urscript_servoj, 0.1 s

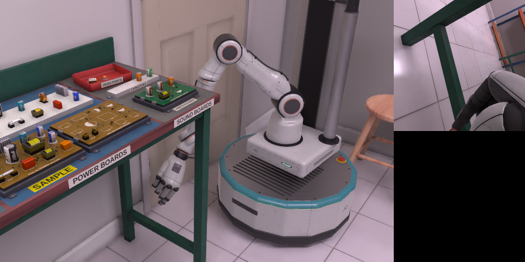R joints 39 43 122 -49 -41 -11, 548 -257 210, 28 -36 -89, 79 61 0, 2, tips 22 49 177, 23 82 178, 9 63 95, -14 59 85, -31 57 77. Torso joints 14. Camera 1552 881 1377, -64 -60 -48, -69 72 1
servoj([0.6786, 0.7432, 2.1294, -0.8624, -0.7135, -0.1833])
rq_move(252)
set_thumb([0.022, 0.049, 0.177])
set_index([0.023, 0.082, 0.178])
set_middle([0.009, 0.063, 0.095])
set_ring([-0.014, 0.059, 0.085])
set_little([-0.031, 0.057, 0.077])
set_torso([0.014])

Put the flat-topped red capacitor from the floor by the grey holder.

servoj([0.6571, 0.6717, 2.1410, -0.8603, -0.6331, -0.0777])
rq_move(255)
set_thumb([0.022, 0.054, 0.175])
set_index([0.023, 0.078, 0.177])
set_ring([-0.014, 0.060, 0.084])
set_little([-0.030, 0.058, 0.077])
